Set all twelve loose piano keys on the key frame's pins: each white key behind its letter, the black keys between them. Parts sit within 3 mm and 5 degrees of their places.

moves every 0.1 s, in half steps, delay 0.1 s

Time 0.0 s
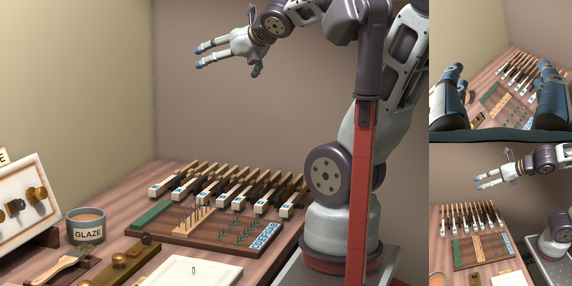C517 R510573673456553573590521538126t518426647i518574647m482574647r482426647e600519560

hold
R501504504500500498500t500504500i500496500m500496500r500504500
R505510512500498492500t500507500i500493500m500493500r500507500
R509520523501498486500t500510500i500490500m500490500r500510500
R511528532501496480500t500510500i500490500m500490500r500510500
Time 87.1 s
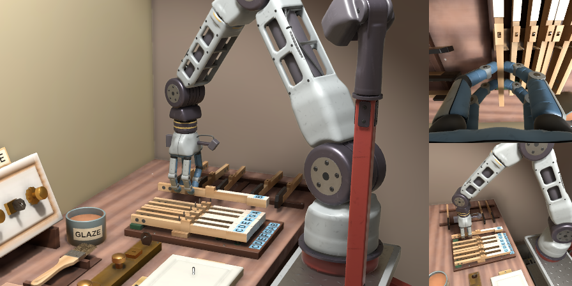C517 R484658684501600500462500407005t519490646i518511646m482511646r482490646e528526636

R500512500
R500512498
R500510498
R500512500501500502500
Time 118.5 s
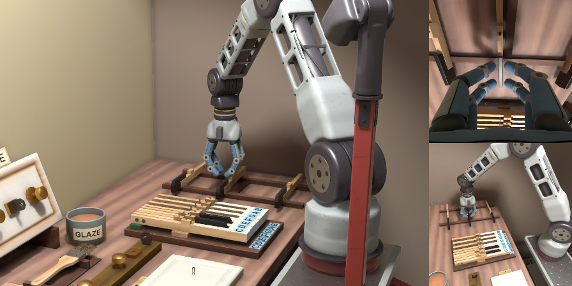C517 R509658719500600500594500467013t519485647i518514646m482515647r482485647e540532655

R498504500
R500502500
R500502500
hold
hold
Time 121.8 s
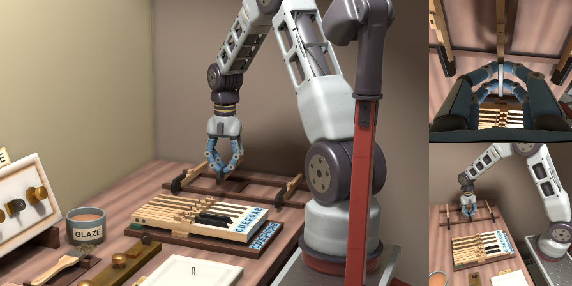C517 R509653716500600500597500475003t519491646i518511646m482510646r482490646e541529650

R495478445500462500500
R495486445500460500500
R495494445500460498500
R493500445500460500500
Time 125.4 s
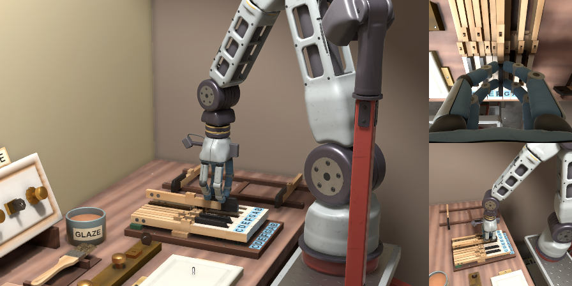C517 R503652657499600500537500593003t519491646i518511646m482510646r482490646e545514617

R500512500
R500512500500500498500
R500512500
R500512500
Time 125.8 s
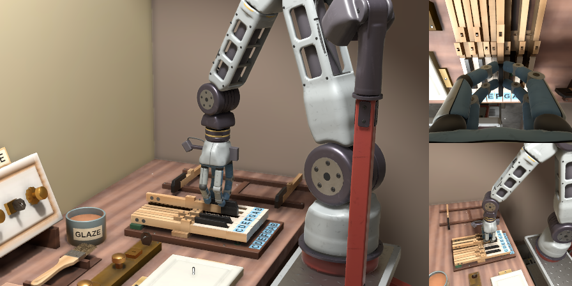C517 R503655657500600501537500593003t519491646i518511646m482510646r482490646e542515619

R500510500
R500512500498500500500
R500512500
R500512500
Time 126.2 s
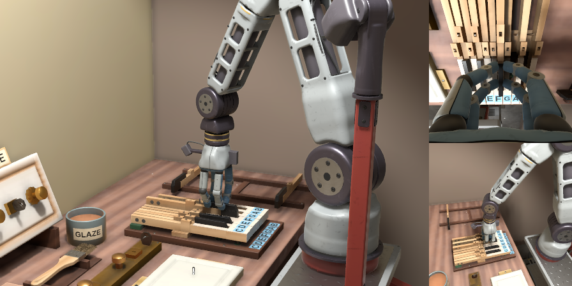C517 R503657657500600500537500593003t519491646i518511646m482510646r482490646e541515620

R498510500
R498510500500500498500
R500506500
hold
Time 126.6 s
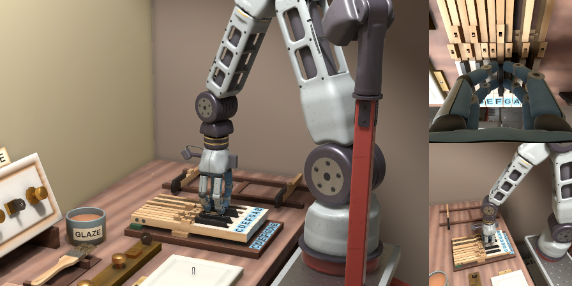C517 R503660657501600500537500593003t519491646i518511646m482510646r482490646e539517622

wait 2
R500500500t500512494i500481491m500481491r500518491
Rt500504499i500494498m500494498r500506498
Rt500499500i500501500m500501500r500499500
hold
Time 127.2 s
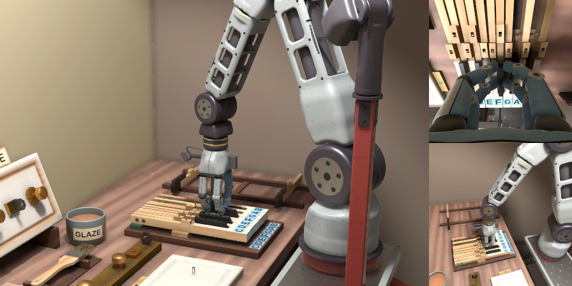C517 R503660657501600500537500593005t519490647i518511647m482510647r482490647e539517622

Ri500501500
Rt500500499m500500499r500500499
Rt500497499i500503499m500503499r500497499
Rt500496499
Rt500497500m500503500r500497500
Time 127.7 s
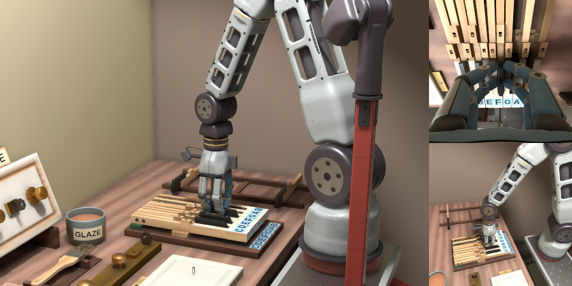C517 R503660657501600500537500593010t519488646i518514647m482513646r482487646e539517622

Ri500501500
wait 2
R500492500
R501484502
R508476508500508500500
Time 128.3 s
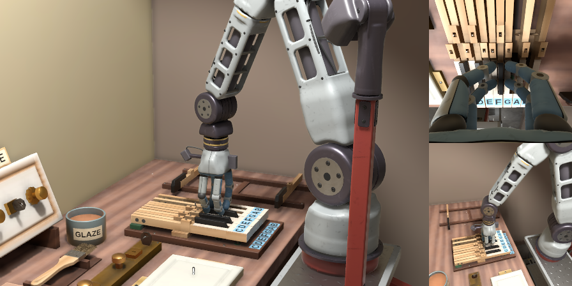C517 R503660657501600500537500593014t519485646i518515646m482515646r482485646e539516622

R516474516500518500500
R526476527500528500500
R534482535500534500500
R539490541500538500500
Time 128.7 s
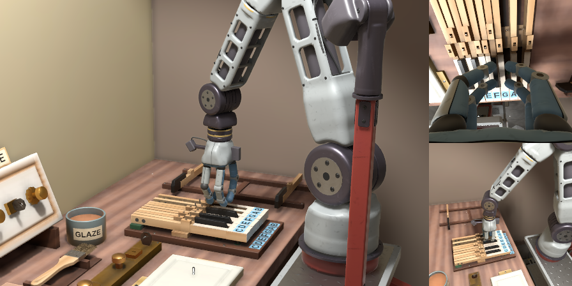C517 R506655660501600500547500588014t519485646i518515646m482515646r482485646e544515620

R539496541500540500500
R539500541500540500500
R542500539500540500500
R542500539500540500500
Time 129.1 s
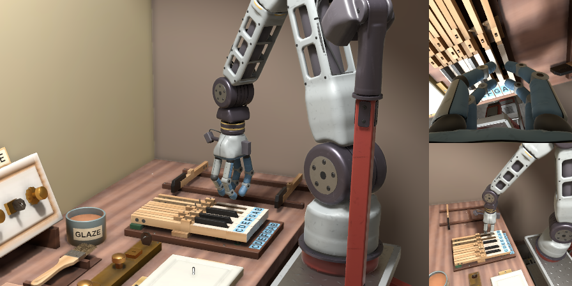C517 R515653670500600499572501570014t519485646i518515646m482515646r482485646e548515624

R541500541500540498500
R539500541502540499500
R539500541502540499500
R539500541500540500500
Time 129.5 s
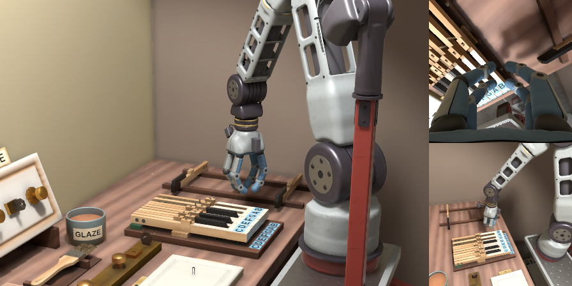C517 R524653678500600500588500547014t519485646i518515646m482515646r482485646e551515627

R541502541500540500500
R541500541500542500500
R541500541500540498500
R539500541500540498500
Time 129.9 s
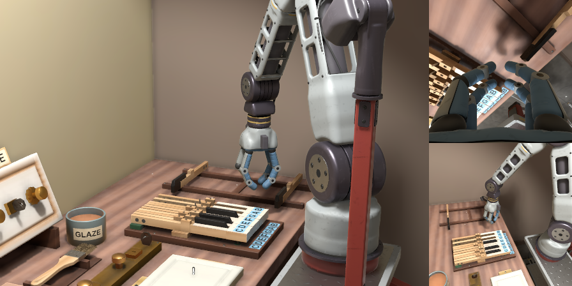C517 R531653685500600499597500523014t519485646i518515646m482515646r482485646e553516631

R539500541502540500500
R541502541502540500500
R541506541500540500500
R539510541500540498500
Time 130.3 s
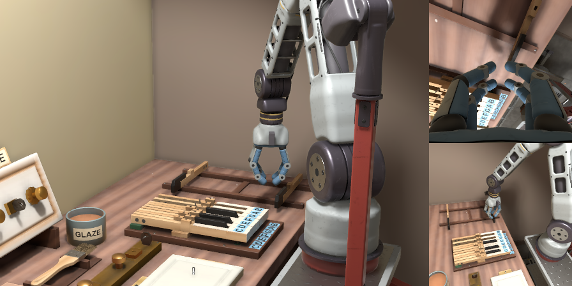C517 R539653694499600500600501494014t519485646i518515646m482515646r482485646e556518635

R538512538500538498500
R532516531500532498500
R523520524500524500500
R511516513
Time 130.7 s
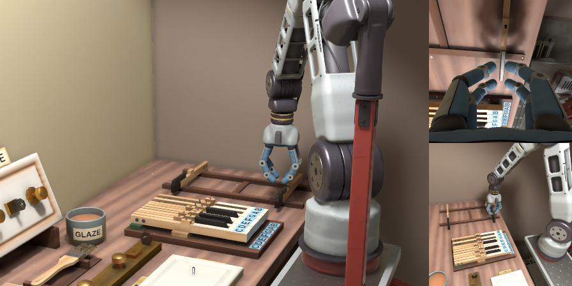C517 R547656701500600500595500468014t519485646i518515646m482515646r482485646e559520642

R505512505
R500506500
R500504500
hold
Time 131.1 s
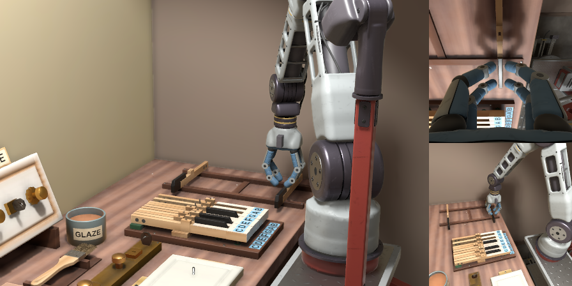C517 R549659703500600500593500464014t519485646i518515646m482515646r482485646e559522645

R500502500
hold
hold
hold
R500508500
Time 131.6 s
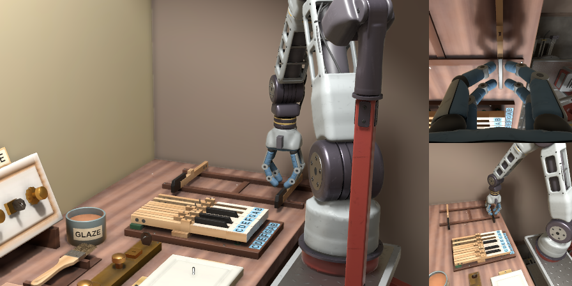C517 R549659703500600500593500464014t519485646i518515646m482515646r482485646e559522645

R500518500
R500524500
R500524500
R500518500
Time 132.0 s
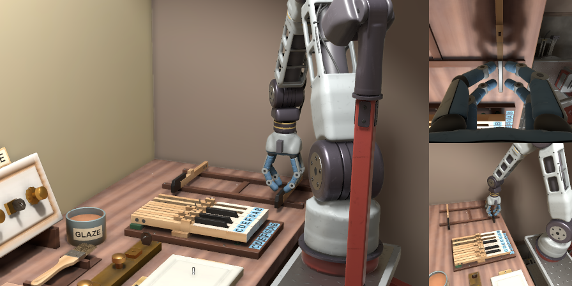C517 R549663703500600500593500464014t519485646i518515646m482515646r482485646e559523647

R500512500
R500506500
R500504500
hold
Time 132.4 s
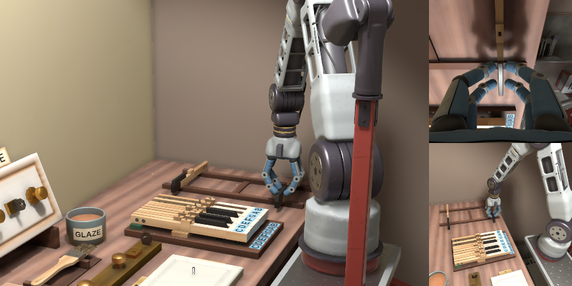C517 R549665703500600500593500464014t519485646i518515646m482515646r482485646e558524649

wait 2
Rt500502500i500497500m500497500r500502500
Rt500504500i500496500m500496500r500504500
Ri500496500m500496500
Rt500504500i500496500m500495500r500504500
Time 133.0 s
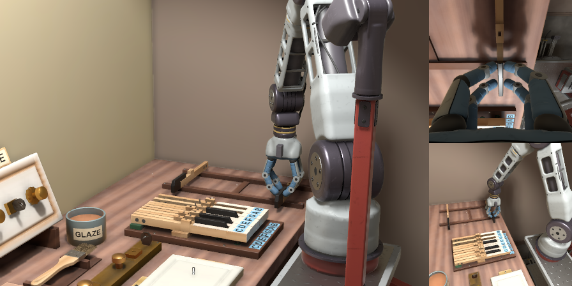C517 R549665703500600500593500464009t519488646i518513646m482513646r482487646e558525649

Rt500499500i500496500m500495500r500504500
Rt500502500i500496499m500496499r500504499
Rt500509496i500487494m500487494r500513494
Rt500516492i500479489m500479488r500522488
R500496500t500518491i500476487m500476486r500525486
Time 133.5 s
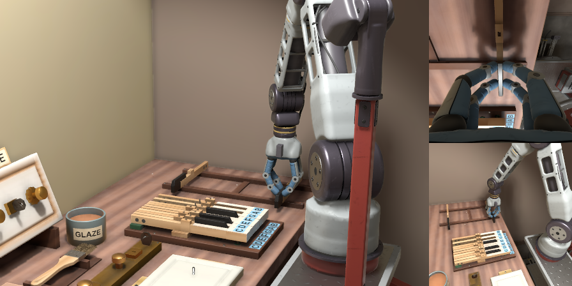C517 R549665703500600500593500464004t519490646i518510646m482510646r482490646e558525649

R500490500
R500478500t500516492
R500464500m500477488
R497452495500496500500
